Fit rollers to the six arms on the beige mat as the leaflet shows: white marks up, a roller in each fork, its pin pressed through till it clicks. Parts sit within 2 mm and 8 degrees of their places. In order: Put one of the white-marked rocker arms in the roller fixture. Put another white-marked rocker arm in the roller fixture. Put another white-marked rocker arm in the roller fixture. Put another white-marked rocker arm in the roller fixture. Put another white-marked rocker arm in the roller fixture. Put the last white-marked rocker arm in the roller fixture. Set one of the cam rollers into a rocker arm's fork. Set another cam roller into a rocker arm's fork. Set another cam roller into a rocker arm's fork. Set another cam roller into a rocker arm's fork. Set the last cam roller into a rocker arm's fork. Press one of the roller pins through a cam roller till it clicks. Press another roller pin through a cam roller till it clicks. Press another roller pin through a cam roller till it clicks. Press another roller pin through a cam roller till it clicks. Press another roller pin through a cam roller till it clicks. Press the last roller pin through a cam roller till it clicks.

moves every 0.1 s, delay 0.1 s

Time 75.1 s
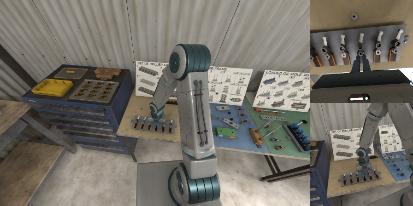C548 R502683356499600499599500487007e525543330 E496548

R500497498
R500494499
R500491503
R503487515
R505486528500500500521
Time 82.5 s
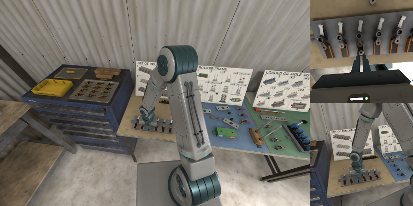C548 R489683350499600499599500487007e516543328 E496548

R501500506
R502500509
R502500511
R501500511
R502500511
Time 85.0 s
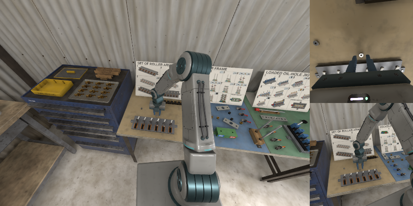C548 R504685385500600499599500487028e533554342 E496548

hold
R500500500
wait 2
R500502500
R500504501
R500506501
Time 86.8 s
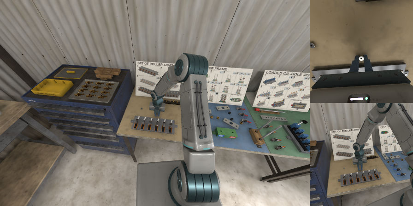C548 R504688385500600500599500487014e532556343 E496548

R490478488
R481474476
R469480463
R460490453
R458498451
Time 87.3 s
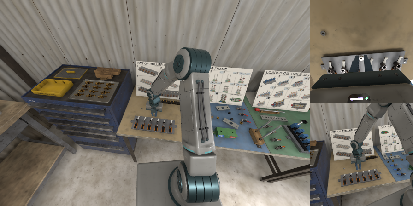C548 R494678374500600500599500487014e525546333 E496548

R460502453
R468507462
R476510471
R486511482
R492509490
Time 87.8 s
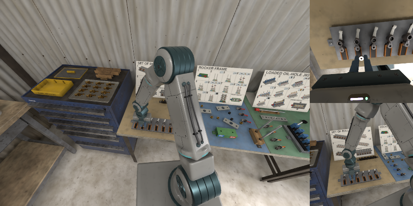C548 R478681354500600500599500487014e511544328 E496548

R497505496
R499502499
hold
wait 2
R501501503
R502502507
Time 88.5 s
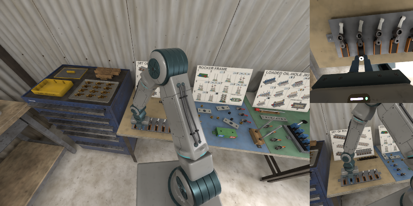C548 R477683352500600500599500487014e509545328 E496548

R502502511
R502501512
R501500509
R501500505500500500510
R500500502500500500507
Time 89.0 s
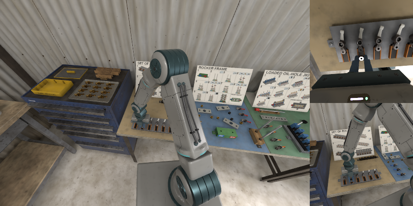C548 R477683357500600499599500487014e511547330 E496548

hold
hold
R500500499
R500500494
R499499488
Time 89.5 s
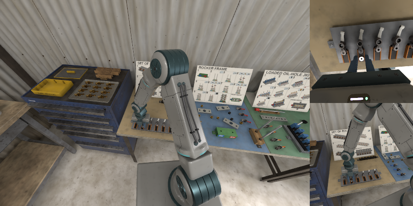C548 R477683356500600500599500487021e511547330 E496548

R498499486
R498500489
Re500499500
R500500498
hold
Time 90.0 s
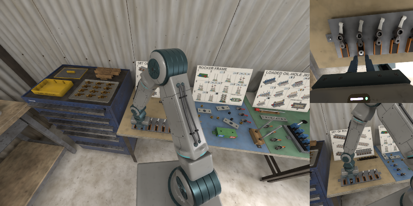C548 R477683352500600500599500487021e510546329 E496548

R500500500500500500488
R500500500
hold
hold
hold
R501500504
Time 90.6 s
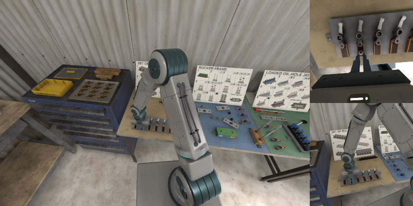C548 R477683352500600500599500487009e510546329 E496548

R501500508
R502500511
R502500512
R502499511
R501499510
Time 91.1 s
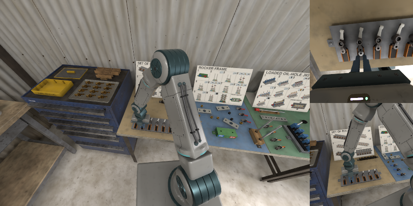C548 R478683357500600499599500487009e511547331 E496548

R500500508
R501500505
R501500503
hold
hold
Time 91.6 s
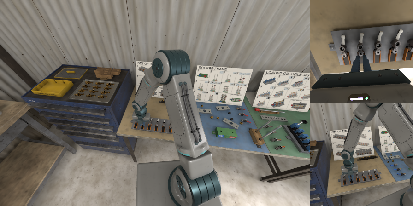C548 R478683360500600499599500487009e512548332 E496548

R500499499
R500498497
R500495498
R499491503
R498487517
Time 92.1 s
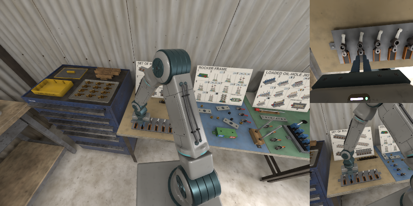C548 R478681359500600500599500487009e513546331 E496548

R496485532500500500519
R494490550
R492496562e509526527
R493502567
R493505564
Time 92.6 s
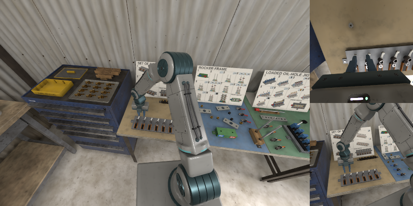C548 R474678384500600499599500487028e517555340 E496548

R494510552
R494516539
R497517524
R498514513
R499508505
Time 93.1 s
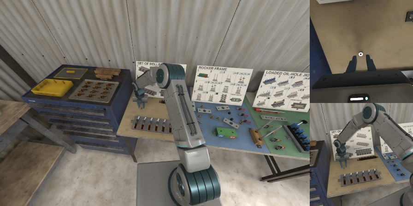C548 R472684402500600499599500487028e515570349 E496548

hold
hold
hold
hold
R500502500
R500504499
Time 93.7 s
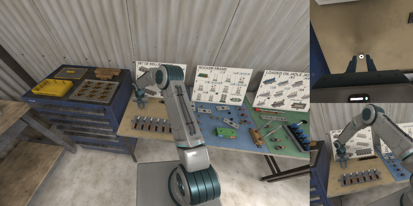C548 R472685403500600500599500487028e515570350 E496548

R500506499
R500507499
R500506500
R500504500
hold
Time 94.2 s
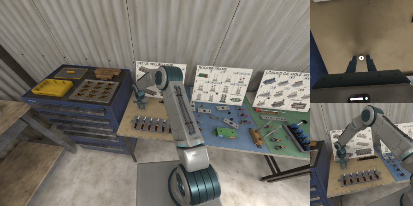C548 R472688403500600500599500487028e514572350 E496548

R500501500500500500483
hold
hold
hold
R500498499
R500493499
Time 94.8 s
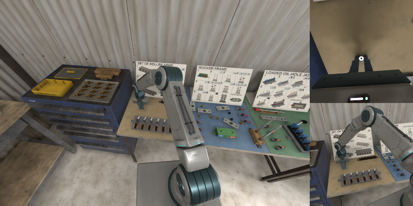C548 R472689403500600500599500487014e514572350 E496548

R500487496
R498478486
R496473474
R493479458
R492489448e497470478
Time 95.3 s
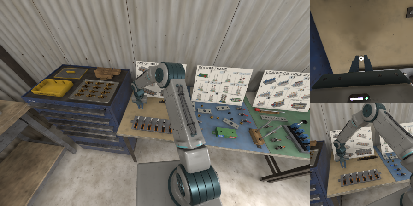C548 R471679395500600500599500487014e514561343 E496548

R490497442
R490499441
R491502442
R492504447
R493507457
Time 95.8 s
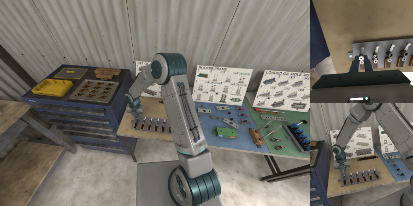C548 R466678366500600500599500487014e509549332 E496548

R495510468
R497510480
R498509489
R499505495
R500503499
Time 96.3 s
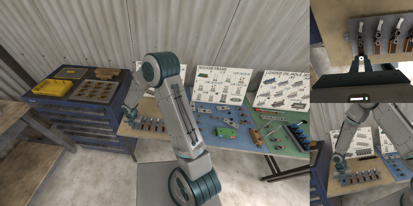C548 R464683354500600500599500487014e504548329 E496548

hold
hold
R500499500
hold
hold
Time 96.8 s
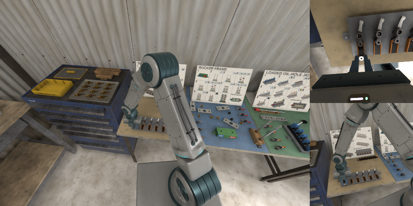C548 R464683354500600500599500487014e504549329 E496548

hold
R501501503
R502501507
R502501511
R502501511
R501501508
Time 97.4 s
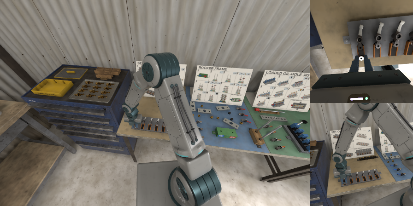C548 R465683357500600499599500487014e505550331 E496548

R501501505500500500510
R500500502500500500507
hold
hold
R500500499
R500499494
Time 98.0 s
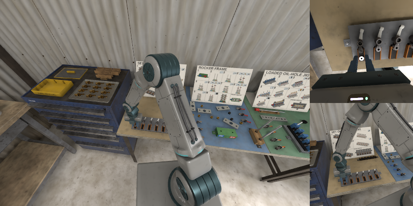C548 R465683359500600499599500487021e505550331 E496548

R499499489
R498499487
R498500490
R499500494
hold
